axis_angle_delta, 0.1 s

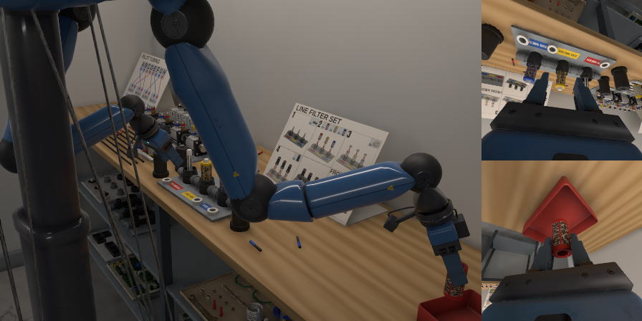R 408 -643 152, 23 -35 -91, 84 55 0, 35. L 354 219 167, 57 0 -82, 0 100 0, 50. Base. Camera -496 -973 711, 65 68 -35, 72 -69 0

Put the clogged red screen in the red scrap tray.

right position: -0.4 -2.1 0.0; rotation: 0.00 -0.03 -1.00 2.3; gripper: 2.6
left position: 0.0 0.1 0.0
